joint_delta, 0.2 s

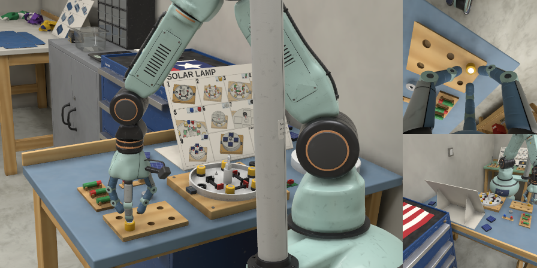R joints -38 21 122 -11 31 -36, 300 252 59, 0 0 -100, 11 99 -1, 35, tips 0 -26 147, 23 13 147, -22 13 146. Torso joints 256. Base. Camera -664 842 655, 73 -60 -34, -62 -78 4

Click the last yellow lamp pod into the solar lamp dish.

R499502498503497499501t500500500i499500500m500499500
